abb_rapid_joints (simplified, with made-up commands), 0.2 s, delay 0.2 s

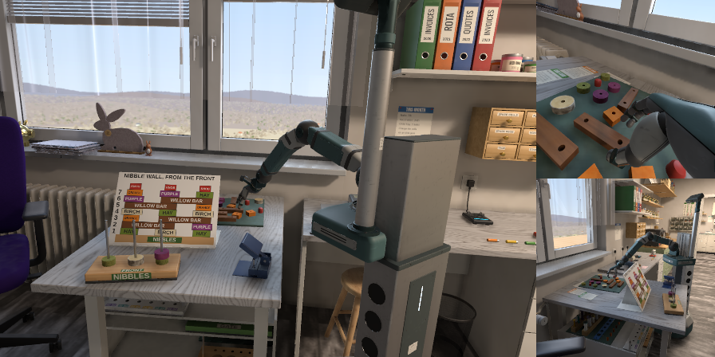R joints -3 63 73 -1 41, 802 79 807, 21 41 -89, 88 -47 0, 53, tips 15 13 125, 24 81 126, 6 80 125. Torso joints 614. Base. Camera -644 910 1341, 80 -55 -23, -56 -83 4
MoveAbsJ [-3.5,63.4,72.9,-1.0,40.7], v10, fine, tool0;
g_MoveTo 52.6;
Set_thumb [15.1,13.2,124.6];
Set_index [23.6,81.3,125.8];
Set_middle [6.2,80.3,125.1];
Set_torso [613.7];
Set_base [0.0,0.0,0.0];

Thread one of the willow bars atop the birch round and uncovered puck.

MoveAbsJ [-3.4,65.2,72.0,-2.0,40.6], v60, fine, tool0;
g_MoveTo 38.7;
Set_thumb [15.2,20.1,124.6];
Set_index [23.6,73.4,125.8];
Set_middle [6.2,72.3,125.1];
